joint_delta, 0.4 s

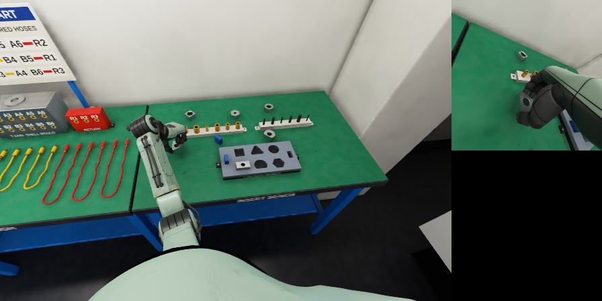R joints -1 32 82 -28 -89 46, 748 -72 65, 0 0 -100, 63 -77 1, 44, tips 20 25 148, 30 88 150, 8 88 150, -14 48 73. Torso joints 617. Base. Camera 101 -30 772, 58 -26 -77, -41 -91 0

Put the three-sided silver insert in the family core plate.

R583474577507457468485t502522495i499488498m500489497r500502496
